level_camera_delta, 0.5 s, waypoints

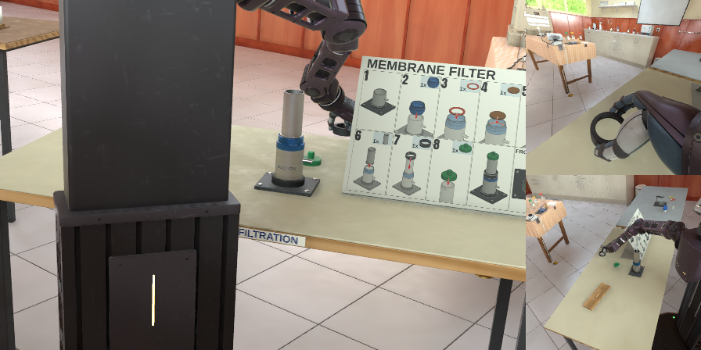R 228 486 1832, -4 82 57, 100 0 6, 55, tips 13 6 105, 20 73 106, 5 73 105, -8 34 51, -17 33 46. Base. Camera 1342, 2 32 95, 100 -5 0

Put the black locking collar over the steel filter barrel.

R420435472500458500485t500505500i500498500m500497500r500501499l500501499 B500500500
